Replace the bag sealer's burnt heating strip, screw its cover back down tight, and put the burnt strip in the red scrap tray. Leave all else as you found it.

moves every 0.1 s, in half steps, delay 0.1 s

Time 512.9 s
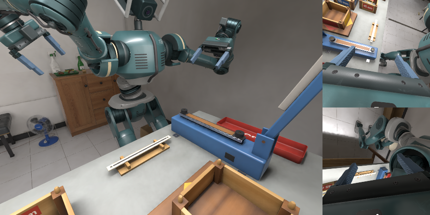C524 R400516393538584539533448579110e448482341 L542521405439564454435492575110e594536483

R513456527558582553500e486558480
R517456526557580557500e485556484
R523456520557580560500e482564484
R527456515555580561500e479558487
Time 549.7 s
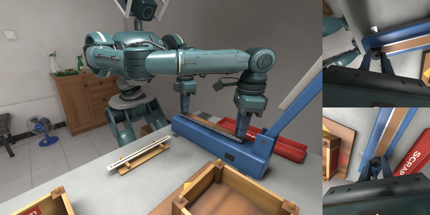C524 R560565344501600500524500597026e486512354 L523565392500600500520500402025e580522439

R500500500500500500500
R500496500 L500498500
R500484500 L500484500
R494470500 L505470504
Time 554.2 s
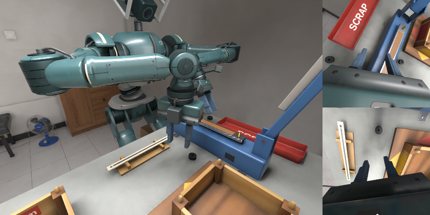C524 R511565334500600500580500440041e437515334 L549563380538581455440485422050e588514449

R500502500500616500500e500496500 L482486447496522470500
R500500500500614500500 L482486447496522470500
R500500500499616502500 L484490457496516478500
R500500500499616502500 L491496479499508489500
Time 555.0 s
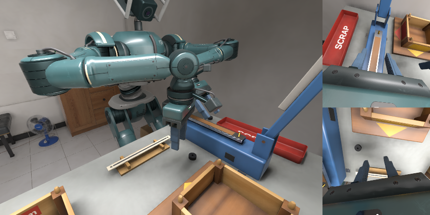C524 R511565334500600501449501414041e437515334 L544559366547567443423501436050e580509437

L500528500
L498554499499500502500
L498554499
L499536502
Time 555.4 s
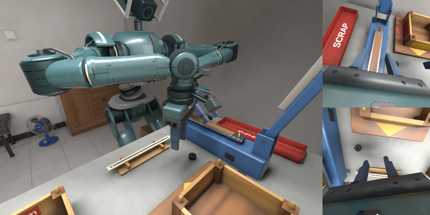C524 R511565333500600501449501414041e437515334 L544565366547568443423500436050e580513437

L499518502
hold
hold
L500500500500500500460
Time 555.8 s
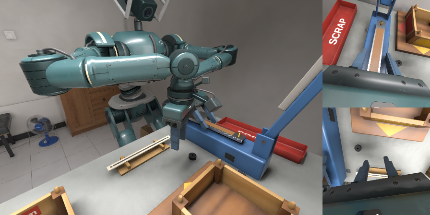C524 R511565333500600501450501414041e437515334 L544570366547568443423500436050e580516437

L500500500500500500460
L500500500500500500460
L500500500500500500460
hold
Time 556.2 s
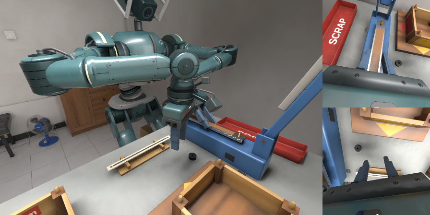C524 R511565333500600501450501414041e437515334 L544570366547568443423499436030e580516437

hold
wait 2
L500484500
R503500503498502499500 L500468500e501474498
R517498517489506491500 L500460500
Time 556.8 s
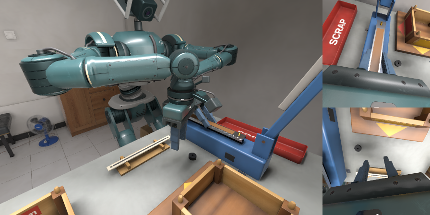C524 R511565334500600500449500414041e437516334 L544567366547568443423500436029e580514437

R535494533480510483500e506492500 L504458501
R544492541476514479500 L529450512
R547492541477514478500 L556448524
R547494541477514478500 L578456533
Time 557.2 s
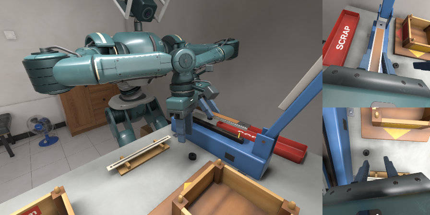C524 R519564341513598484441495419041e440514334 L549557369547567443423499436029e584508443

R546492542477514475500 L588470539
R546492542477514475500 L592480540
R546492542480512475500 L592486540e537490595
R544492541480512475500 L592490540e531492598
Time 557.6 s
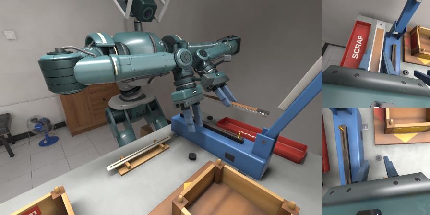C524 R528563349526591468433493426041e446515335 L566552376547567443423499436029e592506457

R544490541480512475500 L594492541502500501500e523498596
R546488542481512473500 L594496541e515500592
R546488542481512473500 L586496538
R544490541481512473500 L556498524
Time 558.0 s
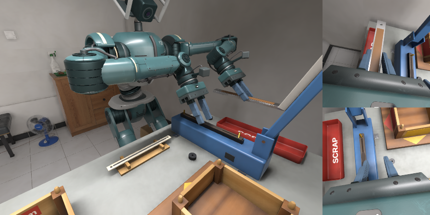C524 R538560357538579452426496433041e457516338 L586551384546568443423499436029e597505478

R541490538483510474500
R524494524489506482500
hold
hold
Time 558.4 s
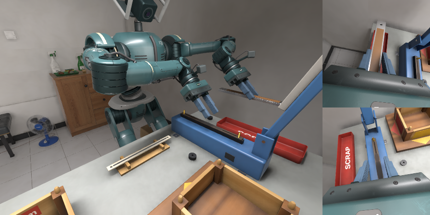C524 R545559364546567442422500438041e468518342 L590551386547568443423499436029e598505485

R500500500
R500504500
R501526498502498501500
R501548496
R501546496 L500500500
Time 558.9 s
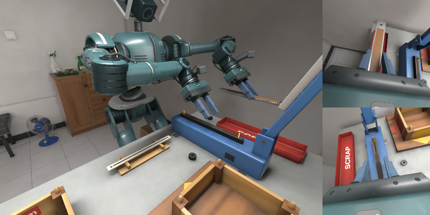C524 R545561364546567442422500438041e468519342 L590551386547568443423499436029e598505484

R498534499e499512502
R499516502500498500500
hold
hold
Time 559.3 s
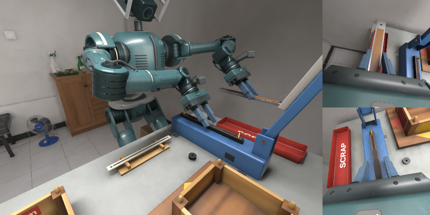C524 R545568363546568443422500437041e467522343 L590551386547568443423499436029e598505484

R500500500500500500460
hold
hold
hold
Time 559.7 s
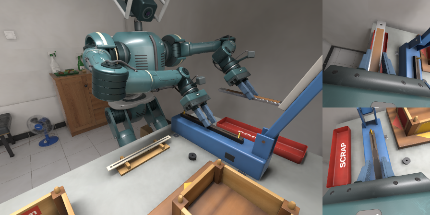C524 R545568363547568443423500437021e467522342 L590551386547568443423499436029e598505484

hold
hold
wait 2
R500486500
R500472500
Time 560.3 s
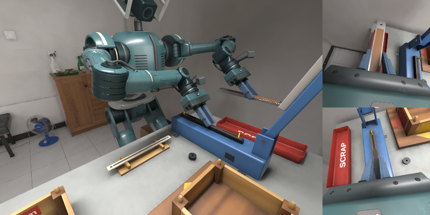C524 R545568363547568443423500437017e467522342 L590551386547568443423499436029e598505484

R501466498
R502470504500502500500
R512476535500504500500e540486521
R524492571499508502500e578470541
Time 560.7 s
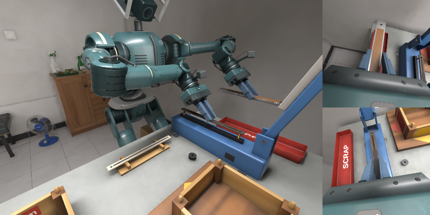C524 R545562363546568443422500437017e468520342 L590551386547568443423499436029e598505484

R529518586499508502500e595460561
R527542585500508500500e591466569
R524560573500508500500e576494568
R519580561500510500500e564516566
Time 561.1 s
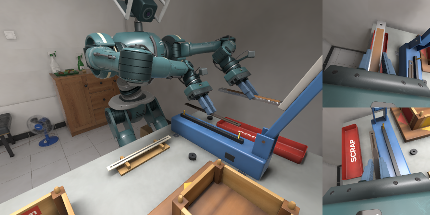C524 R551565380543568440419500442017e485513354 L590550386547567443423499436029e598505484

R513590543500510500500e548534558
R506590526501508498500e528546540
R502572513
R502546504
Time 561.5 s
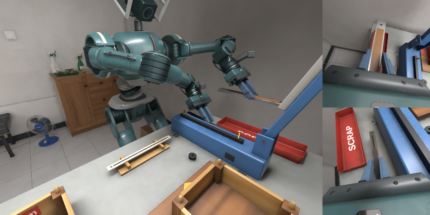C524 R554583389538567437415499447017e496519366 L590551386547568443423499436029e598505484

R499520502
hold
R500500500
hold
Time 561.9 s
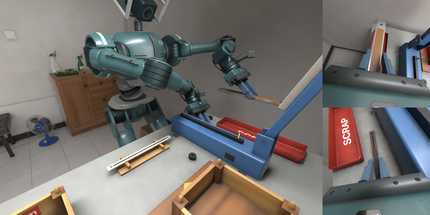C524 R554589390539568437415500448017e496523367 L590551386547568443423499436029e598505484

R500500500500500500523
hold
hold
hold
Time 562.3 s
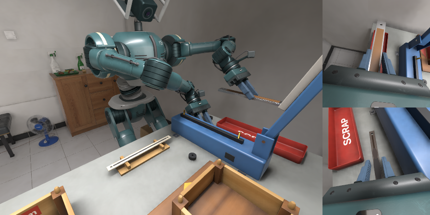C524 R554589390539568437415500448039e496523367 L590551386547568443423499436029e598505484

R500498500
R501488498
R500474497500498500500
R498446499500484500500
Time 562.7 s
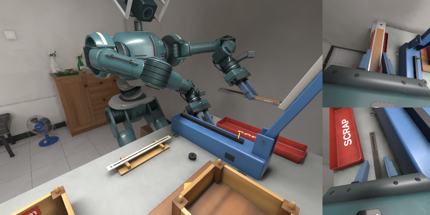C524 R554588390539568437415500447040e496523367 L590551386547568443423499436029e598505484

R496424499500470500500
R490414494500462500500
R482420490500462503500
R473424482500462503500e432430441
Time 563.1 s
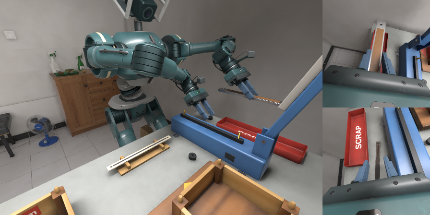C524 R552570389553568449431500428040e488509356 L590551386547568443423499436029e598505484

R463428476500462500500e416432441
R450434470500462500500
R444444467502462501500
R438456462502464501500
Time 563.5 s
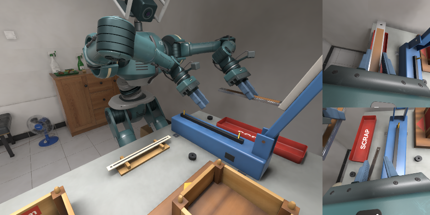C524 R544557384564568464451500413040e473498347 L590551386547568443423499436029e598505484

R435466459502464501500
R432476460502462501500e340488470
R431484461502462501500e337494486
R426492457500462500500e331504502
